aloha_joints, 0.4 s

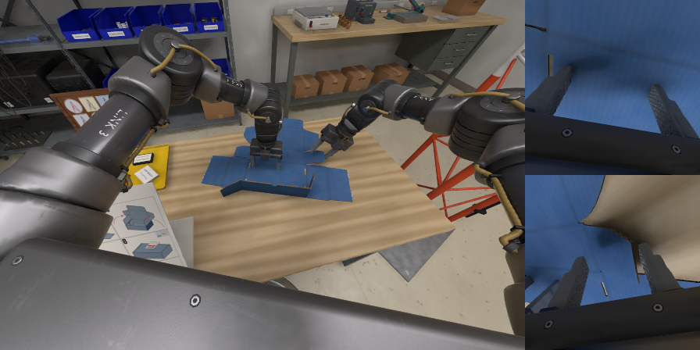R joints 93 17 -115 60 -50 31 -38, 656 -134 37, 0 42 -91, 2 -91 -42, 60. L joints 101 2 -127 79 -55 17 -9, 570 76 15, 1 0 -100, 3 -100 0, 90. Torso joints 674. Base. Head 10 54. Camera 118 10 561, 59 11 -80, 17 -98 0
[1.761, 0.034, -2.223, 1.384, -0.961, 0.298, -0.162, 0.81, 1.620, 0.300, -2.005, 1.054, -0.877, 0.535, -0.671, 0.54, 0.674, 0.000, 0.000, 0.000, 0.175, 0.934]

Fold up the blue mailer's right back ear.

[1.726, 0.018, -2.240, 1.346, -0.948, 0.295, -0.175, 0.82, 1.650, 0.206, -1.971, 1.016, -0.909, 0.547, -0.609, 0.54, 0.672, 0.000, 0.000, -0.001, 0.174, 0.934]
